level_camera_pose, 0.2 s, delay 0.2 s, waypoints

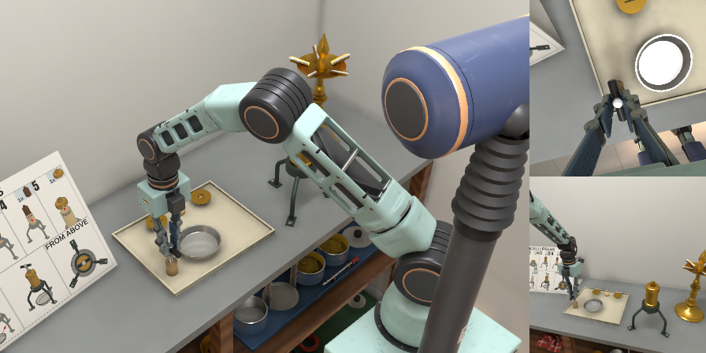R -186 1049 1029, 0 100 -1, 73 1 68, 17. Base. Camera 1145, 2 64 77, 100 -2 0
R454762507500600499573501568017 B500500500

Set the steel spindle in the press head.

R454760507500600499573501568007
